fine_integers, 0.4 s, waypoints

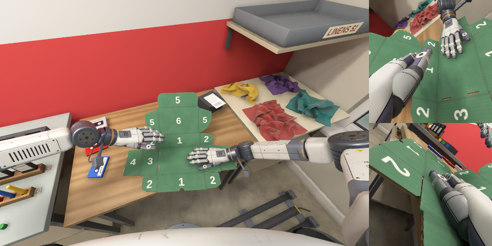R 421 -120 685, 2 45 -89, 3 89 45, 29, tips 56 104 75, 27 143 97, 4 153 102, -18 145 97, -40 123 85. L 433 156 850, 7 -17 -98, -34 92 -18, 25, tips 57 -103 75, 26 -139 102, 5 -147 108, -17 -138 104, -39 -117 91. Base. Camera 126 -3 1379, 65 -3 -76, -5 -100 0
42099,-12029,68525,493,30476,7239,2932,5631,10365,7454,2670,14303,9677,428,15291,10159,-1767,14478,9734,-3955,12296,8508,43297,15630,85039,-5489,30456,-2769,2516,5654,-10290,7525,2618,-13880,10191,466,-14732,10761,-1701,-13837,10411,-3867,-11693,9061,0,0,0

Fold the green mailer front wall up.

42083,-12286,67817,572,30537,6756,1474,5516,10294,7441,2674,13843,10234,433,14597,10848,-1780,14265,10056,-3947,12285,8521,43420,14237,82353,-4302,30658,-3483,2905,5545,-10348,7514,2654,-14289,9729,465,-15345,10150,-1801,-14438,9711,-3990,-12211,8565,4,-25,-1
